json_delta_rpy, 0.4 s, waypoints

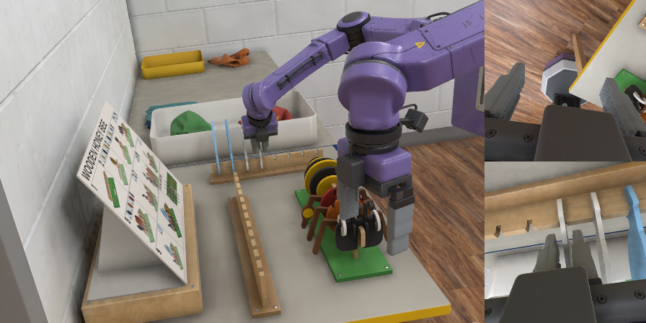R 393 -615 84, -14 -44 -89, 95 -31 0, 19. L 590 140 288, 0 0 -100, 0 -100 0, 94. Base. Camera 982 625 688, -36 -83 -42, -90 43 -10

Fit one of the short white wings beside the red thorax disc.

{"right": {"position": {"x": 0.1, "y": -0.2, "z": -0.2}, "grip": 0.00}, "left": {"position": {"x": 0.0, "y": 0.1, "z": 0.0}}, "base": {"forward": 0.1, "left": 0.0, "turn_left": 0.0}}
